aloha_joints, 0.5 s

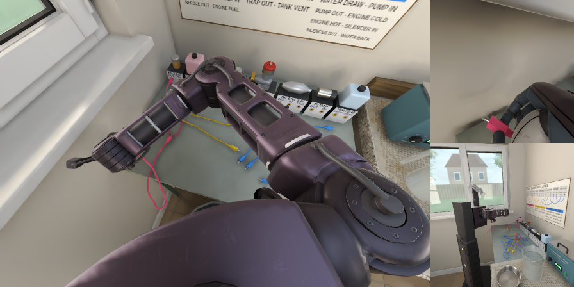R joints 82 -3 -103 107 -146 81 -49, 409 205 72, 2 41 -91, 100 -6 0, 2, tips 15 29 90, 15 50 91, 5 38 52, -8 36 46, -19 36 42. Torso joints 640. Base. Head -19 62. Camera 116 -21 522, 44 -16 -89, -33 -94 0
[1.430, -0.045, -1.804, 1.875, -2.542, 1.413, -0.853, 0.02, 0.015, 0.029, 0.090, 0.015, 0.050, 0.091, 0.005, 0.038, 0.052, -0.008, 0.036, 0.046, -0.019, 0.036, 0.042, 0.640, 0.000, 0.000, 0.000, -0.338, 1.083]

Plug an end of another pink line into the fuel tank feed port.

[1.430, -0.044, -1.804, 1.872, -2.542, 1.408, -0.856, 0.00, 0.015, 0.040, 0.084, 0.017, 0.040, 0.086, 0.005, 0.038, 0.052, -0.009, 0.037, 0.047, -0.018, 0.035, 0.042, 0.640, -0.001, 0.000, -0.002, -0.337, 1.083]
